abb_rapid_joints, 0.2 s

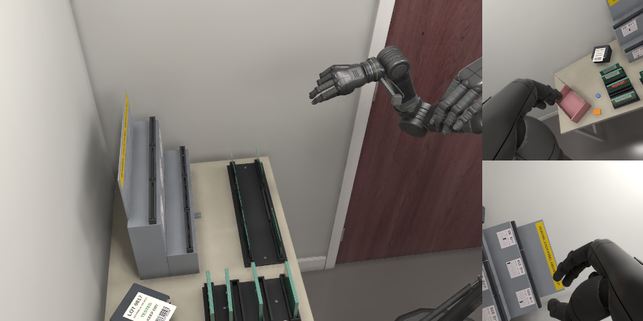R joints 4 51 42 127 54 -72 -24, 412 -497 1226, 62 -41 -67, 78 39 49, 23, tips 15 27 124, 23 65 125, 6 66 125, -10 40 66, -21 39 60. L joints 138 1 -75 70 -84 108 -109, 363 -72 1452, 0 0 -100, -100 0 0, 96, tips 15 12 123, 21 -106 124, 4 -106 125, -13 -107 122, -28 -104 102. Torso joints 375. Base. Camera 990 433 1960, -26 -70 -67, -94 35 0
T_ROB_R: MoveAbsJ [4.2,51.5,42.3,126.6,54.0,-72.0,-24.4], vmax, fine, tool0;
T_ROB_R: g_MoveTo 23.3;
T_ROB_R: Set_thumb [15.0,27.0,124.3];
T_ROB_R: Set_index [23.4,64.8,125.5];
T_ROB_R: Set_middle [5.9,65.7,125.3];
T_ROB_R: Set_ring [-10.1,39.9,66.2];
T_ROB_R: Set_little [-21.4,38.9,59.5];
T_ROB_L: MoveAbsJ [138.3,1.3,-75.2,70.0,-84.2,108.0,-109.0], vmax, fine, tool0;
T_ROB_L: g_MoveTo 96.0;
T_ROB_L: Set_thumb [15.0,12.0,123.1];
T_ROB_L: Set_index [21.1,-105.7,124.2];
T_ROB_L: Set_middle [4.0,-106.2,125.3];
T_ROB_L: Set_ring [-12.5,-106.9,121.5];
T_ROB_L: Set_little [-28.1,-104.4,102.2];
Set_torso [375.4];
Set_base [0.0,0.0,0.0];

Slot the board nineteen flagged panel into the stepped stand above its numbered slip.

T_ROB_R: MoveAbsJ [0.0,39.3,39.2,130.0,38.7,-68.0,-20.0], vmax, fine, tool0;
T_ROB_R: g_MoveTo 16.3;
T_ROB_R: Set_thumb [15.0,29.0,124.3];
T_ROB_R: Set_index [23.4,63.8,125.5];
T_ROB_R: Set_middle [6.0,64.7,125.3];
T_ROB_R: Set_ring [-10.1,40.9,66.2];
T_ROB_R: Set_little [-20.4,38.9,59.5];
T_ROB_L: MoveAbsJ [138.2,1.4,-75.2,70.2,-84.2,107.9,-108.9], vmax, fine, tool0;
Set_torso [376.4];
Set_base [-0.1,-0.1,0.0];
